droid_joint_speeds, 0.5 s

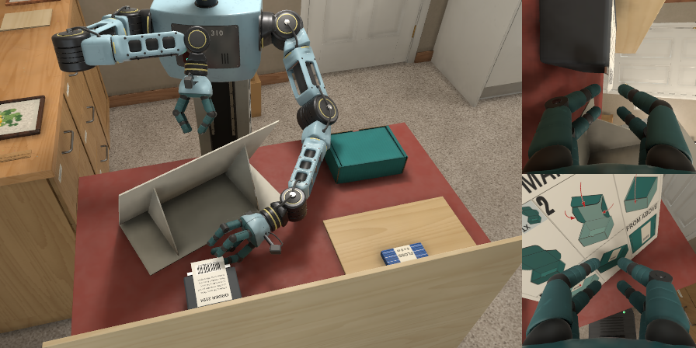R joints 106 18 -86 123 -110 100 14, 417 4 208, 62 -2 -79, -3 -100 0, 23, tips 18 -19 132, 19 19 132, -19 19 131, -19 -19 131. L joints 53 25 -51 51 -42 37 -91, 710 92 77, 58 -80 -13, 8 -11 99, 22, tips 19 20 131, 19 -19 131, -19 -19 131, -19 19 131. Torso joints 664. Base. Camera 1306 227 975, -69 -4 -72, -5 100 0

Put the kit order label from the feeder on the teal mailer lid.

[0.00, 0.00, 0.00, 0.00, 0.00, 0.00, 0.00, 0.79, 0.000, 0.000, 0.000, 0.000, 0.000, 0.000, 0.000, 0.000, 0.000, 0.000, 0.000, 0.000, 0.01, -0.02, 0.00, -0.03, 0.00, 0.01, -0.01, 0.80, 0.000, 0.000, 0.000, 0.000, 0.000, 0.000, 0.000, 0.000, 0.000, 0.000, 0.000, 0.000, 0.000, 0.000, 0.000, 0.000]
